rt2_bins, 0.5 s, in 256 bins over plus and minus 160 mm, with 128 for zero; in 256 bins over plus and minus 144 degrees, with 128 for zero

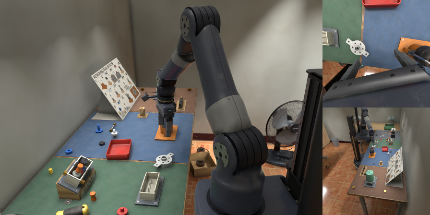R 251 -422 126, 8 2 -100, 26 -97 1, 103. Base. Camera 264 595 668, 0 -92 -40, -100 3 -5

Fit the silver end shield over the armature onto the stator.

0 134 190 88 127 132 120 17 128 128 128
